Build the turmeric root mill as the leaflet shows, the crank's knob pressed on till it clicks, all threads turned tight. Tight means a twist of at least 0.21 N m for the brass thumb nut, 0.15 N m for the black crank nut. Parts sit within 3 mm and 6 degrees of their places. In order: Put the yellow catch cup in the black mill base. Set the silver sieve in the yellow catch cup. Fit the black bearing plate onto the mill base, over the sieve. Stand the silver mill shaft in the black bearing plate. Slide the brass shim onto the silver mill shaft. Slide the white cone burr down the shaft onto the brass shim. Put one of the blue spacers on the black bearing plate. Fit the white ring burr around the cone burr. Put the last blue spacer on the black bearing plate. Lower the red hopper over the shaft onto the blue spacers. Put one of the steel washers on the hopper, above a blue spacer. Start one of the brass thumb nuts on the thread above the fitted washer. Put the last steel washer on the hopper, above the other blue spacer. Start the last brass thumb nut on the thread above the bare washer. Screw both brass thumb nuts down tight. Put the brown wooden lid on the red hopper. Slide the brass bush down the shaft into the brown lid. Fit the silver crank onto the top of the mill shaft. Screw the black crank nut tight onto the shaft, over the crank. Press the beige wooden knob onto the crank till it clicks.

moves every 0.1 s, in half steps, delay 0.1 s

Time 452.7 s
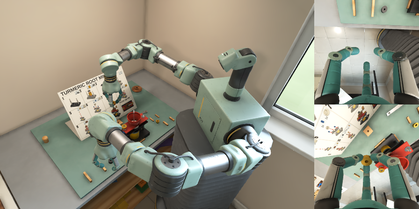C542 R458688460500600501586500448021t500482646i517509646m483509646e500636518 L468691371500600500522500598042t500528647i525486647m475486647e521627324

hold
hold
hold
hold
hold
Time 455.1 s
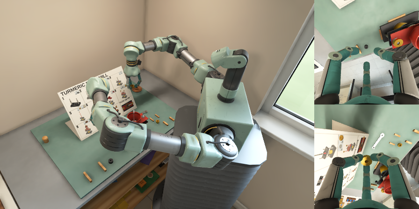C542 R482691508500600500555500417021t500482646i517509646m483509646e543638543 L453691424500600500562500579042t500528647i525486647m475486647e481627359

B502502479
hold
hold
hold
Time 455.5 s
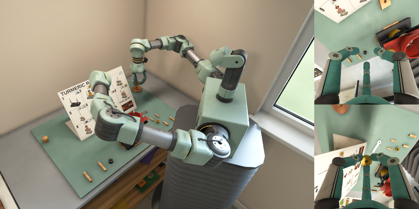C542 R488691515500600500549500413021t500482646i517509646m483509646e551638546 L453691433500600500567500574042t500528647i525486647m475486647e477627367

hold
hold
R504490486
R506484471
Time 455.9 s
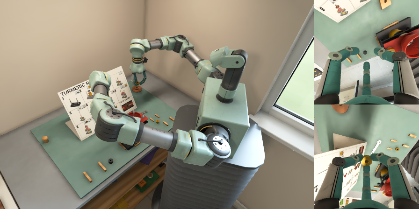C542 R488691514500600500549500413021t500482646i517509646m483509646e551638546 L453691433500600500567500574042t500528647i525486647m475486647e477627366

R512482445500494500500
R516490423500484500500
R521498398500460500500
R523506383500436500500
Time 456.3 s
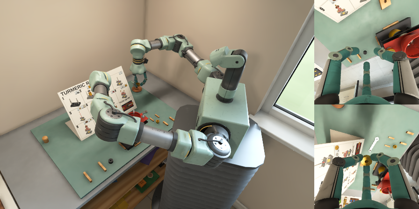C542 R489689507500600500552500415021t500482646i517509646m483509646e549637544 L453691433500600500567500574042t500528647i525486647m475486647e477627366

R526510370500424500500
R528514361500422500500
R528514363500422500500
R527516374500422500500
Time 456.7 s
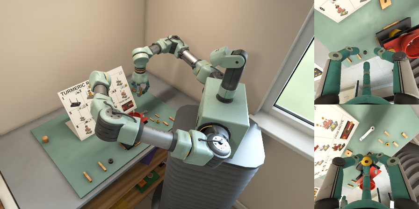C542 R494691486500600501582500442021t500482646i517509646m483509646e540637538 L453691433500600500567500574042t500528647i525486647m475486647e477627366

R523514390498442501500
R520514407498466499500
R515512429
R512512453500496500500
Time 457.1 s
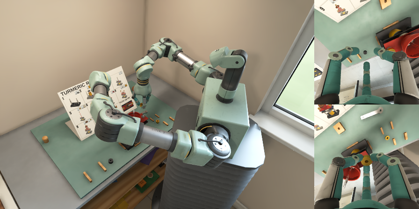C542 R498694466500600500597500477021t500482646i517509646m483509646e528637529 L453691433500600500567500574042t500528647i525486647m475486647e477627366

R508508475
R504502491
hold
hold
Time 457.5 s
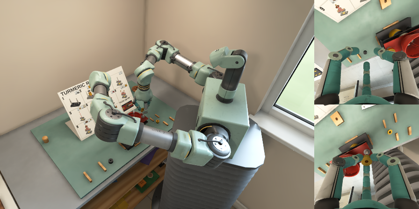C542 R499696460500600500598500478021t500482646i517509646m483509646e524639525 L453691433500600500567500574042t500528647i525486647m475486647e477627366

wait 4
Ri488492494m512492494
hold
hold
R503508497
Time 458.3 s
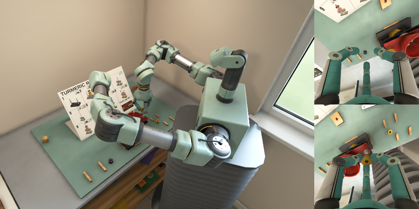C542 R499696460500600500598500478021t500482646i517509646m483509646e524639525 L453691433500600500567500574042t500528647i525486647m475486647e477627366

R504518499
R506526498
R504526499
R504522499
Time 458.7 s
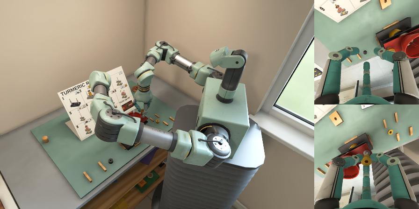C542 R499699460500600500598500478021t500482646i517509646m483509646e524640525 L453691433500600500567500574042t500528647i525486647m475486647e477627366

R502518499
R502510499
hold
hold
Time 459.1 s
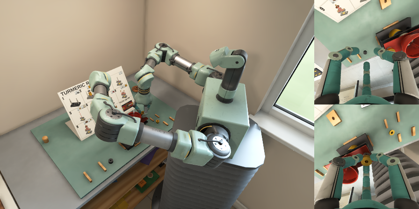C542 R499703460500600500598500478021t500482646i517509646m483509646e524643525 L453691433500600500567500574042t500528647i525486647m475486647e477627366

hold
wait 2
R502502499
R502506499
R502510499
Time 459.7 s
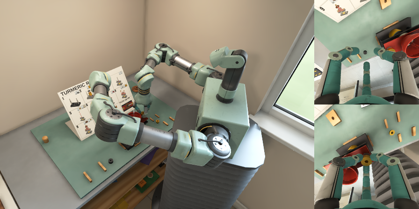C542 R499703460500600500598500478021t500482646i517509646m483509646e524643525 L453691433500600500567500574042t500528647i525486647m475486647e477627366

R502508499
hold
R502500499t499510496i489493494m514493493
hold
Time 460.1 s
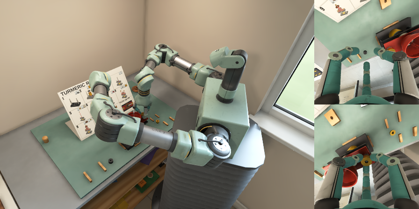C542 R499705460500600500598500478021t500482646i516509646m483509646e524644525 L453691433500600500567500574042t500528647i525486647m475486647e477627366

hold
Rt500505498i494496497m507496497 Lt500499500i498501500m502501500
Rt500499500i499500500m500499500 Lt500495499i494504498m507504498
Rt500498500i501501500m499501500 Lt500499500i498501500m502501500
Rt500497500i502501500m498501500 Lt500495499i494503498m506503498
Rt500497500i503501500m497502500 Lt500501501i501499501m499499501
Rt500497500i503501500 Lt500496499i496502499m504503499
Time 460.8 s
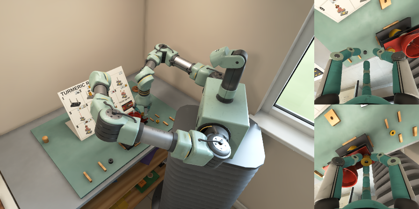C542 R499705460500600500598500478026t500479646i518510646m480510647e524644525 L453691433500600500567500574034t500525646i521488646m479488646e477627366

Lt500501500i502499501m498499501
Ri502501500
R503498497497500503500t500499500m500501500 L508494498t500502501i502499501
R504498499491502507500t500499500i501501500 L518490499
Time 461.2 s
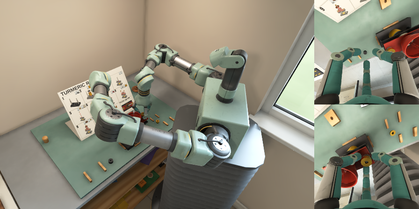C542 R499705460500600500598500478032t500477646i521511646m478511647e524645525 L453691433500600500567500574033t500525646i521488646m479488646e477627366

R504498501485502513500t500499500 L529490500502510499500
R505498503480504518500 L534496501505528496500
R505498503481504520500 L535506500509552493500
R502498501484504517500 L537514500512572492500
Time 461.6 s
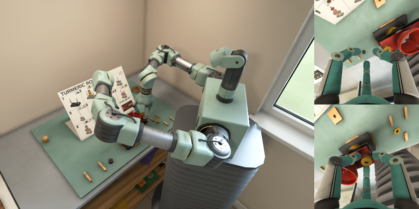C542 R500705460492599491597506476033t500475646i521512646m478512647e528648529 L457691433501600502574498567034t500525647i522487647m479488646e477626365

R502498499489502511500 L544520500515584494500
L550526501517588493500
L552528500519590495500
L548528501522588496500
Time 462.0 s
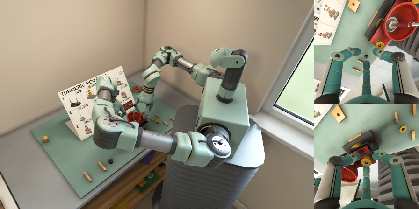C542 R500705460486598485596510475033t500475646i521512646m478512647e533651534 L465695434508599508597491523034t500525647i522488647m479488646e476629361

L542528501520576498500
L542532501516558500500
L537536500510536499500
L529534500
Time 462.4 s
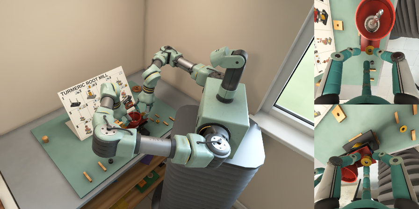C542 R500705460486598485596510475033t500475646i521512646m478512647e533651534 L473700435514598515597490479034t500525647i522488647m479488646e475635357

L516526500
L508514500
hold
hold
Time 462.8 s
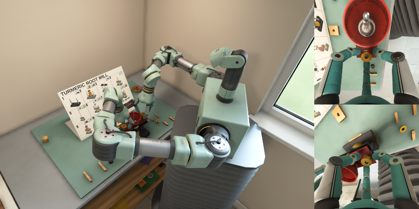C542 R500705460486598485596510475033t500475646i521512646m478512647e533651534 L475705435515598515596489474034t500525647i522488647m479488646e474639357

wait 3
R502500499 L502496499
hold
hold
L502498499
hold
hold
R520494513 L483496478499500502500
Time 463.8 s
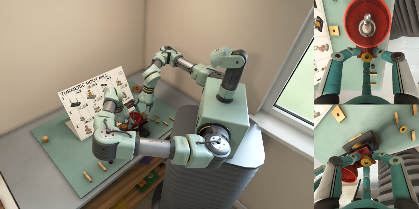C542 R500705460486598485596510475033t500475646i521512646m478512647e533651534 L475705435515598515596489474034t500525647i522488647m479488646e474639357

R530492527 L473494462
R512492521 L491494467
R478494502 L528496490
R451496487 L555498510
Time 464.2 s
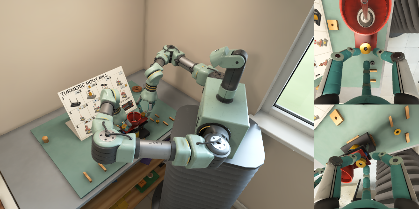C542 R502705464485598485596510475034t500475646i521512646m478513647e537651537 L473704431514598515596490475035t500525647i521486647m479488646e474638353

R445498480 L559500517
R470498473m502494498 L534502524i498507499
R506498463m504492498 L499500534i496508498
R538496456 L468498542i498504499
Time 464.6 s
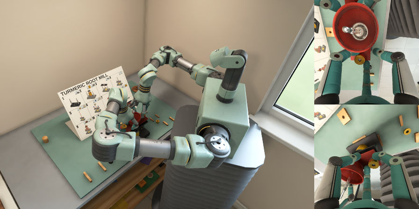C542 R495705460486598485596510475034t500475646i522512646m479514646e532651533 L480705434514598514596490475035t500526647i522486647m478488646e474638355

R548496457i498502500m500498500 L461496540i500502500
R541498484i494504500m499500500 L466498512m506498500
R530500519i490502499m499501500 L476498475i500499500m509499499
R522500550i495501499 L480498445i500499500m505499499
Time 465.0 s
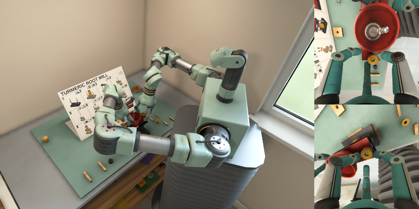C542 R501704455485598485596511475034t500475646i524512647m479512646e529651530 L473705439514598514596490475036t500526647i521488647m476488647e474638362

R518500557t500501500i498501500 L487498439m502499499
R498500536 L510498460t500495498m500499500
R469498509t500505499 L536498488t500495498m499500500
R447498488t500501500 L557498509t500499499
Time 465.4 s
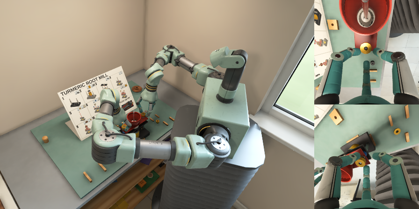C542 R502705463485598485596510475034t500475647i522513647m478513646e537651537 L473705431514598515596490475034t500525646i521486647m479487646e474638353

R443498481 L559498517
R470498473m501495500 L536500525t500501501i501509500
R509496464m503493499 L499500534i497511498
R540496456 L468498542i498505499
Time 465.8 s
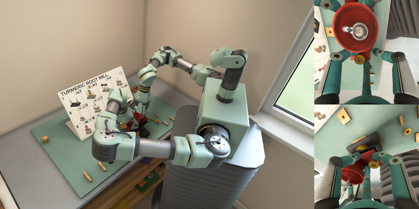C542 R495705460486598485596510475035t500475647i522512647m478515647e532651533 L480705434514598514596490475036t500525646i522486647m478488646e474638355

R546496458 L461496540
R539498485i493503499m500499500 L466496512i500499500m506498500
R529498521i491501498m500501500 L476498475m509499499
R522498550i495501499m500501500 L480498445m506499499
